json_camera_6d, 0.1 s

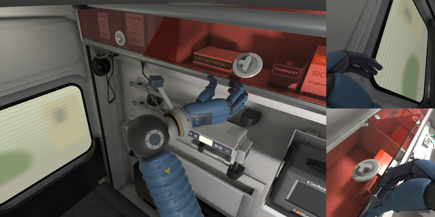R 143 -68 515, 39 -62 68, 92 20 -35, 36, tips 14 15 145, 23 66 142, 6 68 142, -10 69 137. L -821 99 695, -1 85 52, 11 52 -85, 116, tips 15 27 139, 23 -111 142, 6 -111 142, -10 -112 137. Camera 2058, 1 -85 -53
{"right": {"position": [0.143, -0.068, 0.515], "rotation": [-0.085, -0.759, -0.646, 0.915, 0.197, -0.352], "gripper": 0.036, "thumb": [0.014, 0.015, 0.145], "index": [0.023, 0.066, 0.142], "middle": [0.006, 0.068, 0.142], "ring": [-0.010, 0.069, 0.137]}, "left": {"position": [-0.821, 0.099, 0.695], "rotation": [0.994, -0.045, 0.098, 0.107, 0.521, -0.847], "gripper": 0.116, "thumb": [0.015, 0.027, 0.139], "index": [0.023, -0.111, 0.142], "middle": [0.006, -0.111, 0.142], "ring": [-0.010, -0.112, 0.137]}}

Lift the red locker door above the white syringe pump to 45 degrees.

{"right": {"position": [0.137, -0.050, 0.515], "rotation": [-0.113, -0.758, -0.642, 0.914, 0.174, -0.366], "gripper": 0.041, "thumb": [0.014, 0.013, 0.145], "index": [0.027, 0.073, 0.143], "middle": [0.006, 0.069, 0.142], "ring": [-0.010, 0.070, 0.137]}, "left": {"position": [-0.821, 0.100, 0.694], "rotation": [0.994, -0.045, 0.098, 0.107, 0.521, -0.847], "gripper": 0.116, "thumb": [0.015, 0.027, 0.139], "index": [0.023, -0.111, 0.142], "middle": [0.006, -0.111, 0.142], "ring": [-0.010, -0.112, 0.137]}}
